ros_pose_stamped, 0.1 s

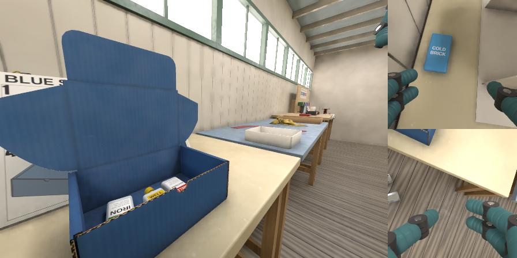R 401 -245 1085, 32 22 -92, 92 -31 25, 32, tips 0 -25 145, 12 24 147, -12 24 147. L 547 489 935, 49 -36 -79, -60 -80 0, 82, tips 0 51 145, 12 -49 147, -12 -49 147. Base. Camera 192 9 997, 98 9 -17, 9 -100 0
right_pose: {position: {x: 0.4006, y: -0.2448, z: 1.0854}, orientation: {x: 0.784, y: 0.589, z: 0.196, w: 0.009}}
right_gripper: {position: 0.0318}
right_thumb: {thumb_x: 0.0000, thumb_y: -0.0250, thumb_z: 0.1454}
right_index: {index_x: 0.0115, index_y: 0.0239, index_z: 0.1466}
right_middle: {middle_x: -0.0115, middle_y: 0.0238, middle_z: 0.1465}
left_pose: {position: {x: 0.5473, y: 0.4892, z: 0.9350}, orientation: {x: 0.899, y: -0.298, z: 0.305, w: 0.100}}
left_gripper: {position: 0.0824}
left_thumb: {thumb_x: 0.0000, thumb_y: 0.0505, thumb_z: 0.1454}
left_index: {index_x: 0.0115, index_y: -0.0489, index_z: 0.1467}
left_middle: {middle_x: -0.0115, middle_y: -0.0490, middle_z: 0.1467}
base: {forward: 0.0000, left: 0.0000, turn_left: 0.000}

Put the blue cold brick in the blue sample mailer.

right_pose: {position: {x: 0.4005, y: -0.2450, z: 1.0855}, orientation: {x: 0.784, y: 0.589, z: 0.196, w: 0.009}}
right_gripper: {position: 0.0323}
right_thumb: {thumb_x: 0.0000, thumb_y: -0.0253, thumb_z: 0.1451}
right_index: {index_x: 0.0115, index_y: 0.0244, index_z: 0.1463}
right_middle: {middle_x: -0.0115, middle_y: 0.0246, middle_z: 0.1462}
left_pose: {position: {x: 0.5546, y: 0.4869, z: 0.9301}, orientation: {x: 0.897, y: -0.304, z: 0.307, w: 0.096}}
left_gripper: {position: 0.0830}
left_thumb: {thumb_x: 0.0000, thumb_y: 0.0509, thumb_z: 0.1454}
left_index: {index_x: 0.0115, index_y: -0.0499, index_z: 0.1467}
left_middle: {middle_x: -0.0115, middle_y: -0.0494, middle_z: 0.1467}
base: {forward: -0.0001, left: -0.0001, turn_left: 0.000}
